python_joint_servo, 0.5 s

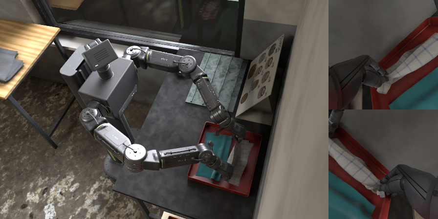R joints 92 24 -107 64 69 -46 49, 712 -140 65, 5 0 -100, 100 7 5, 0, tips 14 36 105, 18 45 106, 3 39 106, -11 38 102, -23 40 92. L joints 92 9 -108 56 65 -54 65, 710 45 65, 5 0 -100, -100 -7 -5, 0, tips 14 -36 103, 19 -44 106, 3 -38 105, -11 -38 102, -23 -40 92. Torso joints 637. Base. Camera 851 -691 1422, -34 47 -81, 90 42 -14
right.servo_j([1.612, 0.425, -1.863, 1.109, 1.207, -0.804, 0.854])
right.gripper.move(0.000)
right.move_thumb(0.014, 0.036, 0.105)
right.move_index(0.018, 0.045, 0.106)
right.move_middle(0.003, 0.039, 0.106)
right.move_ring(-0.011, 0.038, 0.102)
right.move_little(-0.023, 0.040, 0.092)
left.servo_j([1.608, 0.159, -1.883, 0.970, 1.139, -0.941, 1.129])
left.gripper.move(0.000)
left.move_thumb(0.014, -0.036, 0.103)
left.move_index(0.019, -0.044, 0.106)
left.move_middle(0.003, -0.038, 0.105)
left.move_ring(-0.011, -0.038, 0.102)
left.move_little(-0.023, -0.040, 0.092)
torso.move(0.637)
base.move(0.000, 0.000, 0.000)

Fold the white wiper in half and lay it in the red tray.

right.servo_j([1.606, 0.425, -1.853, 1.107, 1.199, -0.808, 0.851])
right.move_thumb(0.020, 0.079, 0.076)
right.move_index(0.015, 0.019, 0.092)
right.move_middle(0.005, 0.026, 0.098)
right.move_ring(-0.011, 0.039, 0.102)
left.servo_j([1.623, 0.156, -1.911, 0.969, 1.160, -0.928, 1.136])
left.move_thumb(0.019, -0.072, 0.077)
left.move_index(0.014, -0.017, 0.091)
left.move_middle(0.005, -0.027, 0.098)
left.move_ring(-0.011, -0.039, 0.102)
